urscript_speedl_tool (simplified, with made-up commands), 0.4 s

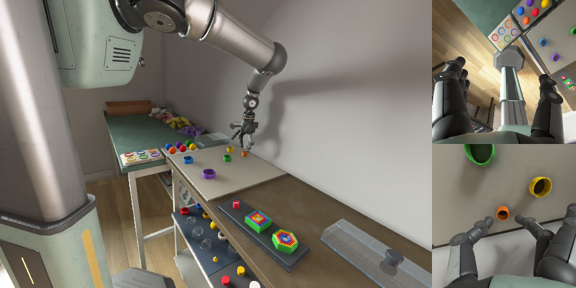R 166 376 938, -2 100 3, -36 -4 93, 38, tips 0 -29 145, 23 102 129, 0 27 146, -23 102 129. L -378 -6 885, 0 100 0, 97 0 -24, 126, tips 0 76 145, 23 -74 147, 0 -74 147, -23 -74 147. Camera 435, 2 36 93, 100 -4 0

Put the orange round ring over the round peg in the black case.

right: speedl(in_tool([-0.002, 0.001, 0.012, 0.00, 0.00, 0.00]), a=5)
right: rq_move(176)
right: set_thumb([0.000, 0.000, 0.000])
right: set_index([0.000, 0.000, 0.000])
right: set_middle([0.000, 0.000, 0.000])
right: set_ring([0.000, 0.000, 0.000])
left: speedl(in_tool([-0.001, 0.001, 0.000, 0.00, 0.00, 0.00]), a=5)
left: rq_move(0)
left: set_thumb([0.000, 0.000, 0.000])
left: set_index([0.000, 0.000, 0.000])
left: set_middle([0.000, 0.000, 0.000])
left: set_ring([0.000, 0.000, 0.000])
